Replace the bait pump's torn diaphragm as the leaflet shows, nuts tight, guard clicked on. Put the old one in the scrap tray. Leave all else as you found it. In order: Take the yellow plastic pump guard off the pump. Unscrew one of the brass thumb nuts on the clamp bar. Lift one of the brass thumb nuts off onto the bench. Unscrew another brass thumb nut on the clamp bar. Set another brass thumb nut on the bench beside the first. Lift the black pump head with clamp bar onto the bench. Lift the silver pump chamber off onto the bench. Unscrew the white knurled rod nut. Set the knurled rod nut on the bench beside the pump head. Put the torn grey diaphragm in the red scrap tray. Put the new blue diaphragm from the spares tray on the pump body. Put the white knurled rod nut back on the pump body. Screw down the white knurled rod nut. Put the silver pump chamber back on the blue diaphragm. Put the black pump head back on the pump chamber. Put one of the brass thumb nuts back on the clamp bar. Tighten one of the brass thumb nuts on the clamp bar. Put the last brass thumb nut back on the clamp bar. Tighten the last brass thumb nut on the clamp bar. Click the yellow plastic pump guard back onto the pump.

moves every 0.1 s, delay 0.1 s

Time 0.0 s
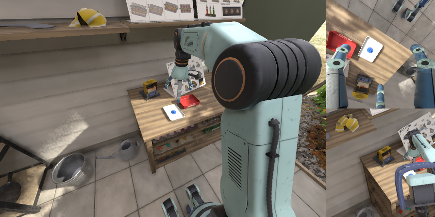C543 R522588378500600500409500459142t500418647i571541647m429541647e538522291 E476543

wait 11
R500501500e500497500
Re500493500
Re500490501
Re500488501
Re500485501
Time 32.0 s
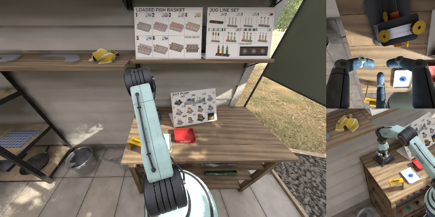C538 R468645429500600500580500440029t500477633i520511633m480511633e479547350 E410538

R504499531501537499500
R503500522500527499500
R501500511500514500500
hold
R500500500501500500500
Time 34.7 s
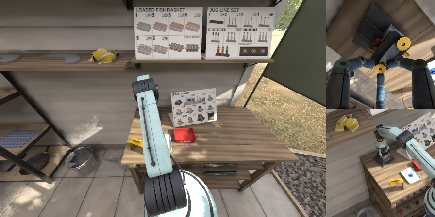C538 R470651443501600500532500405029t500478632i520511633m481511633e481562361 E410538

Rt500505500i495497499
Rt500499500i495497500m500499500
Rt500502498i496498497m504497497
Rt500507495i490495493m510494493
Rt500509494i489494491m512493491
Rm511494492
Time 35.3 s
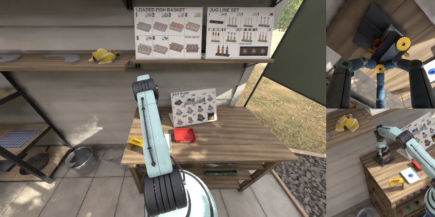C538 R470651443501600500532500405019t500482632i515508632m485509632e481562361 E410538

Rm511494493
Rt500507496i490494493
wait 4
R500498500
hold
hold
R500498500500477500500
R500498500500454500500
R500499500500445500500t500508495i489494492m512493492
R500499500500444500500t500509495i488493491m513492491
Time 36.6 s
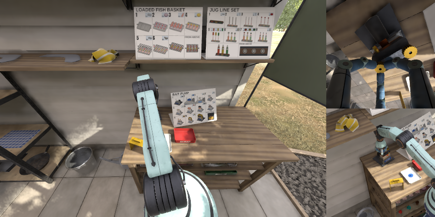C538 R470651443501600500570500428019t500482632i515508632m485509632e481562360 E410538

R500499500500445500500t500510494i486492490m515492490
R500499500500445500500t500511493i485491489m515491489
R500499500499445500500
R500499500499444500500
R500499499500444501500
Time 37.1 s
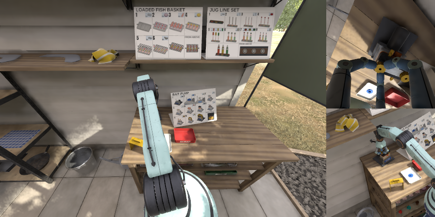C538 R470651443501600500597499523018t500482632i514508632m485508632e481562361 E410538

R500499499500444501500
R500499499500445500500
R500499499500445500500
R501499499500444500500
R501499499500445500500
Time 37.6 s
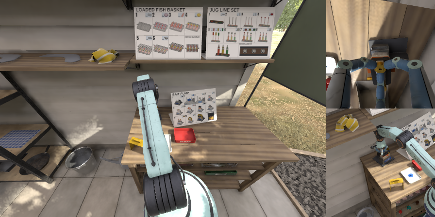C538 R470651443500600500529499596018t500482632i515508632m485508632e481562360 E410538

R501499499500444500500
R501499500499444500500
R501499500499444500500
R501499500500444500500
R501499500500446500500
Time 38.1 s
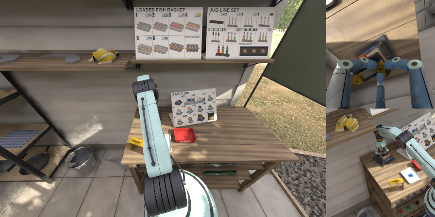C538 R470651443500600500431500572018t500482632i515508632m485508632e481562361 E410538

R501499500500445500500
R501499500500445500500
R501499500500445500500
R501499501500444500500
R501499501500444500500
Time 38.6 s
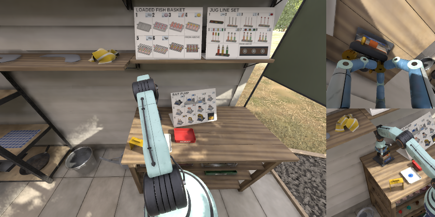C538 R470651443500600500403500477018t500482632i515508632m485508632e481562361 E410538

R501499501500445500500
R501499501500445500500t500508495i489493492m512493492
R501499501500443500500t500503499i496497498m504497498
R500499501500452500500t500499500i501500500m499500500
R500499501500491500500t500497500i503501500m498501500
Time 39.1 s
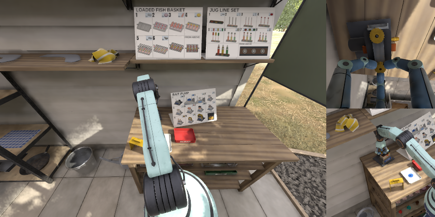C538 R470651443501600500470500405019t500482632i515508633m484509633e481562361 E410538

R500500500500532500500t500495499i504502499m497502499
R500500500500550500500
R500500500500555500500t500498500
R500500500500555500500m499501500
R500501500500555500500
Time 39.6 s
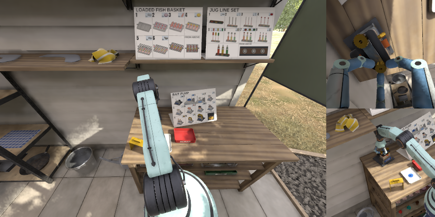C538 R470651443500600500418500443028t500477632i519510632m481511632e481562361 E410538

R500500500500554500500
R500500500500555500500i501501501
R500500500500555499500
R500500500500556499500
R500500500500554500500m499500501
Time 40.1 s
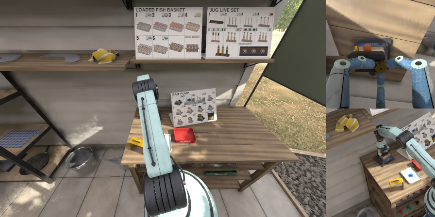C538 R470651443501600500409501541029t500477632i520511633m481511632e481562361 E410538

R500500500500554500500
R500500500500555500500
R500500500500555500500
R500500500500555500500
R500500500501555500500
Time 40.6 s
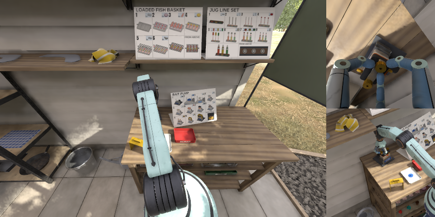C538 R470651443500600500487500599029t500477632i520511633m480511633e481562361 E410538

R500500500501555500500
R500500500500554500500
R500500500500554500500
R500500500500554500500
R500500500500555500500
